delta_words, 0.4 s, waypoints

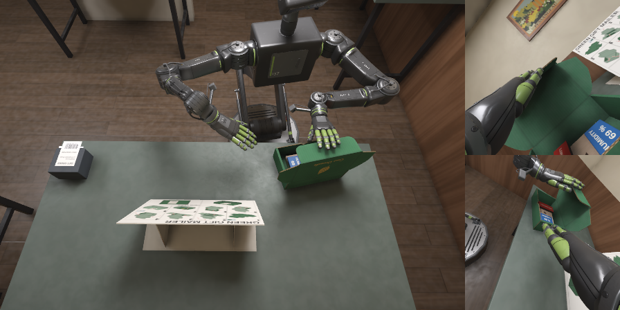R -5 845 520, 0 100 1, 96 0 -27, 30, tips 55 104 75, 27 144 97, 4 154 102, -18 145 97, -40 123 85. L 331 831 451, 2 55 -84, 13 83 54, 29, tips 56 -104 75, 27 -143 98, 5 -154 102, -18 -145 97, -39 -122 86. Base. Camera 1763, 1 89 46, 100 -1 0

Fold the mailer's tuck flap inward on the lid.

R right 0 ccw 1 open 1t500501500i499499500m500500500r500500500l500500500 L right 59 up 8 away 57 tipaway 16 cw 6 open 1t500500500i500500499m500500500r500500500l499500499
